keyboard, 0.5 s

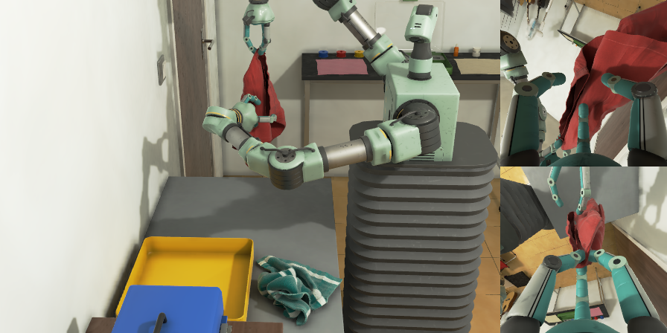R 15 582 1971, 0 100 0, -59 0 81, 4, tips 0 -4 146, 6 9 147, -14 4 146. L 16 768 1898, 52 26 81, -54 84 8, 62, tips 0 39 147, 34 -20 147, -34 -20 146. Base. Camera 1891, -1 45 89, 100 2 0

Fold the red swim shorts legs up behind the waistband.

R> z33
